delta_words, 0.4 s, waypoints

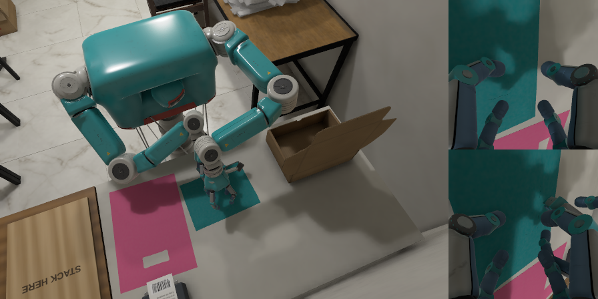R -66 888 378, 27 74 -62, -45 -47 -76, 54, tips 0 -34 123, 34 0 123, 0 34 123, -34 0 123. L -37 891 297, 17 89 -42, 89 -32 -32, 54, tips 0 34 123, 34 0 123, 0 -34 123, -34 0 123. Base. Camera 944, -3 88 48, 100 3 0

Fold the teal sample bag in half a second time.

R down 29 near 1 ccw 1 open 1t500500500i500500500m500500499r500500500 L right 8 down 30 ccw 1 close 1t500500500i500500500m500500501r500500500 B500500500
